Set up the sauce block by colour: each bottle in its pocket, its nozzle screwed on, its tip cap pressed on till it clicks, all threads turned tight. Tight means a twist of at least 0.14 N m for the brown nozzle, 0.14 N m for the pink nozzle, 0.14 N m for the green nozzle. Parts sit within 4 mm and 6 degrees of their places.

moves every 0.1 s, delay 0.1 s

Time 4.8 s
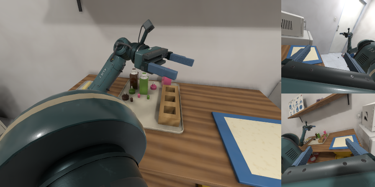C534 R604536205487507599599508512110e578599146 L531533326579507439439496420110e444585335 E561534

L496508520501485507500
L493513533502476511500
L491518542502468514500
L488521550503462517500
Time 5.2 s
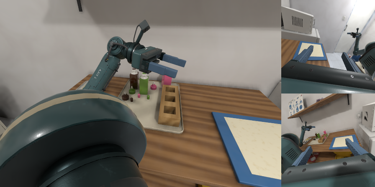C534 R604536205487507599599508512110e578599146 L530536334588516456457493410089e440585332 E561534

L485522555503460519500
L482522557503459519500
L480523556503458519500
L479522554497458518500
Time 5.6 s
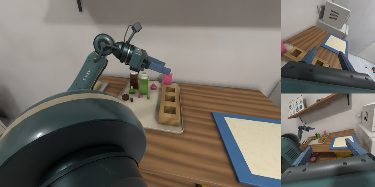C534 R604536205487507599599508512110e578599146 L524545356591540510514493401070e432582328 E561534

L479522553491458516500
L478523552487458514500
L477523550486458513500
L476522549486458513500
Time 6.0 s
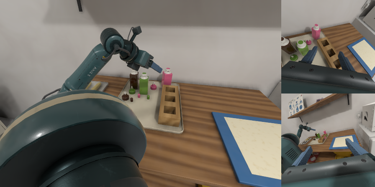C534 R604536205487507599599508512110e578599146 L515554378560562551568493427070e430571332 E561534

L477523545486460512500
L481526534489468510500
L487527523493478507500
L493523511496489504500
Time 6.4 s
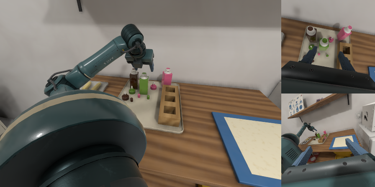C534 R604536205487507599599508512110e578599146 L506563396518579559597497475070e434557341 E561534

L498516503e498496499
L500509500e497499498
L500505500500500500500
hold
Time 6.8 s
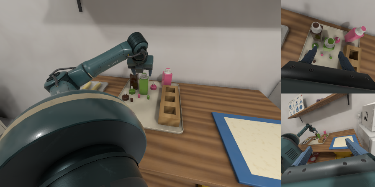C534 R604536205487507599599508512110e578599146 L504571399509581557599500485070e435556341 E561534

hold
hold
L502507505500500500492
L503514511
